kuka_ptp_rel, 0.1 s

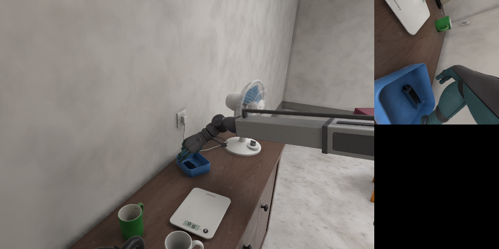R joints -33 79 309 46 -51 -118, 741 567 78, 51 27 -81, -46 89 0, 87, tips 15 -5 122, 24 99 120, 6 97 123, -9 32 78, -19 32 71. Torso joints 702. Camera -222 799 689, 89 -21 -41, -24 -97 -1

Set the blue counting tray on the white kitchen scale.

PTP_REL {A1 -1.02, A2 0.02, A3 -1.4, A4 -1.17, A5 1.95, A6 2.24}
GRIP(70.6)
SET_thumb({thumb_x 0.0, thumb_y 4.2, thumb_z -0.5})
SET_middle({middle_x 0.0, middle_y -3.8, middle_z -0.1})
